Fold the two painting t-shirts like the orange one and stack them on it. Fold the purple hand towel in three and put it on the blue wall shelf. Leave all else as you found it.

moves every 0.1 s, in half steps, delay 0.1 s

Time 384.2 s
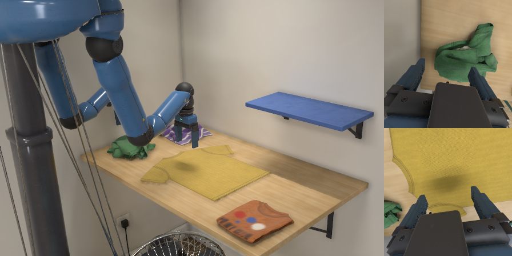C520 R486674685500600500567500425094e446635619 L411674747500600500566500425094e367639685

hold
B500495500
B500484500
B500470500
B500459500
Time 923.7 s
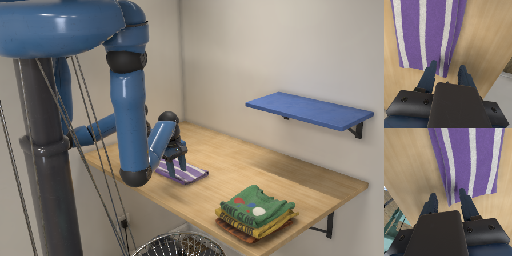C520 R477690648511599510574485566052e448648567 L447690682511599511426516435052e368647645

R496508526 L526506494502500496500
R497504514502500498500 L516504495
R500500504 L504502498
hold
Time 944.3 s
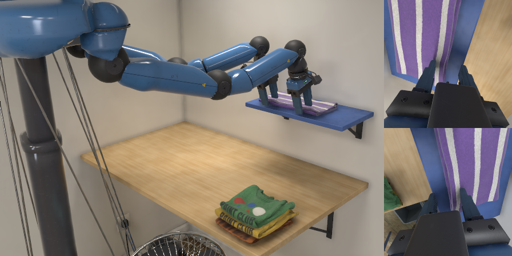C520 R597624637522596517572472564050e514588592 L571623666522596516428528436050e480588654

R485490485500500500503 L483492485500500500503
R483484485 L483484485500500498500
R481480485502500498506 L483480485502500498506
R479472483504500496500 L481470485504500496500
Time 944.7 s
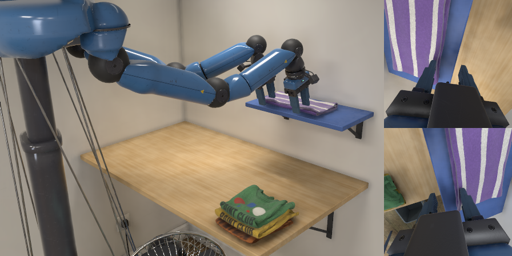C520 R593621633523596517571472564056e512594590 L567621662523596517429528436050e478592652

R479464481504500494504 L477466481506500494507
R477462481506500492500 L475462478507500490500
R475462480507500490500 L475462478507500490500
R477468481507500490500 L479466483507500490500
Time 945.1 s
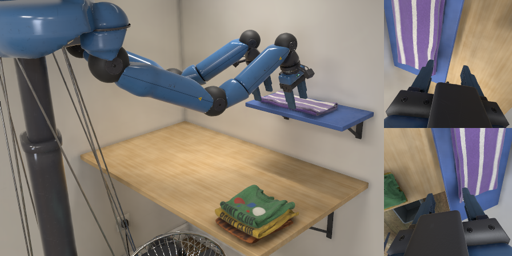C520 R588614629528594521570465562060e510601587 L562613658529593521430535437060e475598649

R481474485506500492500 L483474485506500492500
R489486491 L489484491
R498494498
hold
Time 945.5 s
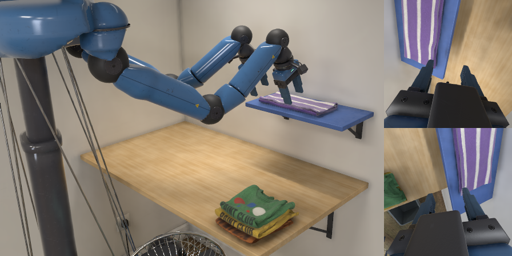C520 R585609626533591525568459561060e508604586 L559608655533591524432541439060e474600646

hold
R484500503502500496503 L486500507502502496503
R468500504504502492507 L469500514504504492507
R455500507506504492500 L457500519505504490500
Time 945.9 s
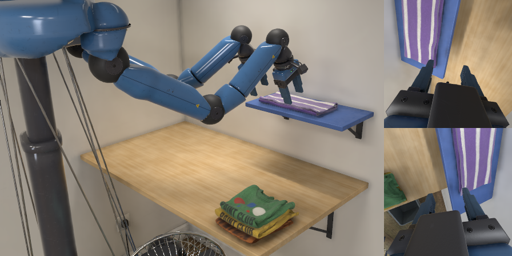C520 R583609627534591525567458561060e506608586 L557609657535590525432542440060e472604647

R449500511507504490509 L449500523507504490512
R445504513507502488500 L442504529507506490500
R441508512509504489506 L440506532507506488505
R437508516511504489500 L436508536509506487500
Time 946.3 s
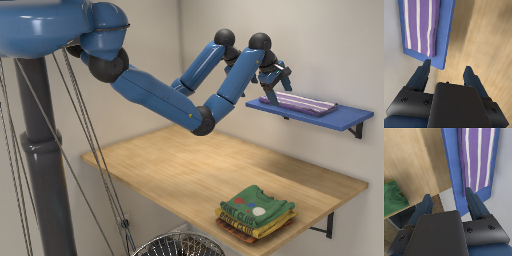C520 R572610629542586529565449556077e497618586 L546609662543586527434551445076e462617649

R435508520511504489504 L434510538511508487504
R431512522509504489500 L429512540509508489500
R428514524506504492500 L427514544506506492500
R428518528506504496500 L427518544506504496500
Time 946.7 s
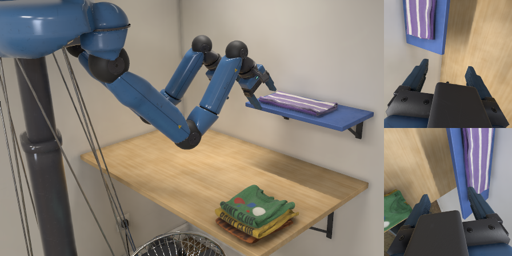C520 R557612633550579534562439550081e484628586 L531612670553580530436560452081e449629653

R430522528504502500503 L427522546506502500504
R430526528504502502500 L427526546506502500500
R432528530504502502500 L431528546504504500500
R434528530504502500500 L433530544504504502500
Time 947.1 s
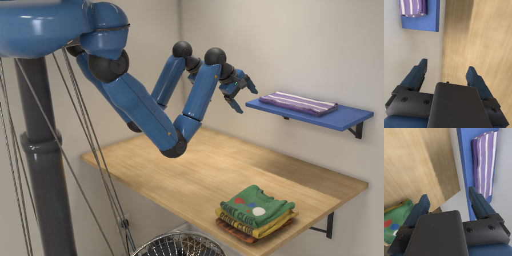C520 R541617639551578536563437546084e472635586 L515617680555577532436563457085e435638658

R436530528504502500504 L435532542504502502503
R440532528 L439532540504502502500
R446530529504500500500 L446530539504502500500
R454530525504502502500 L452530537504502500500
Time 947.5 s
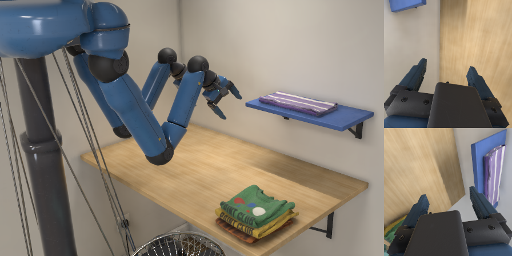C520 R528624646552577537564436544088e462639584 L501624690555577533434564460088e421643660

R459528524 L458528532504502502500
R465524522502500500500 L464522526
R473518516502500500500 L471518522502502500503
R485510509 L483510513
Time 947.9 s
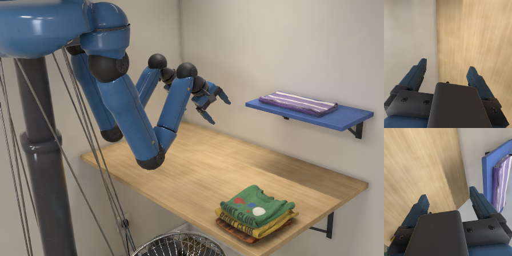C520 R519630651552577538564436542088e456641582 L492629696555577533433564462088e411646659

hold
hold
hold
hold
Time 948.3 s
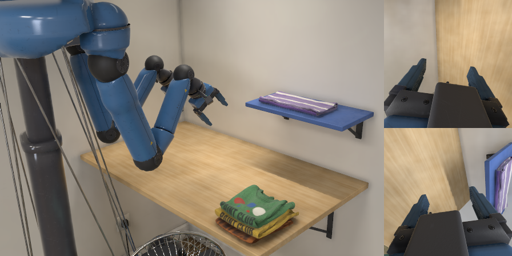C520 R518630651551577538565436542088e456641582 L490630697555577534433564463091e410646659

L500500500
hold
hold
hold
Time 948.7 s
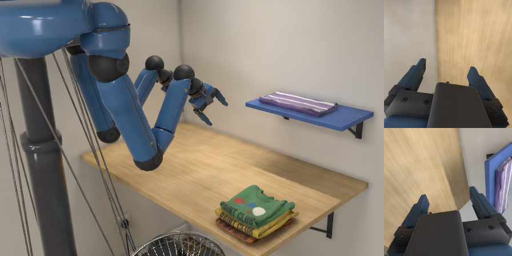C520 R518630651551577538565436542088e456641582 L491630697555577534433564463091e410646659

hold
hold
hold
hold
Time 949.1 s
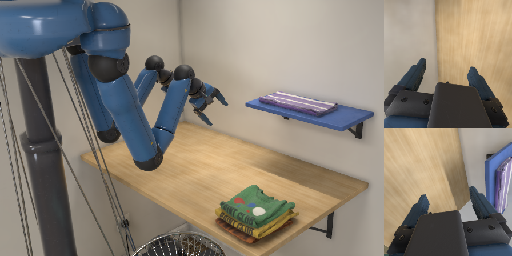C520 R518630651551577538565436542088e456641582 L491630697555577534433564463091e410646659

done
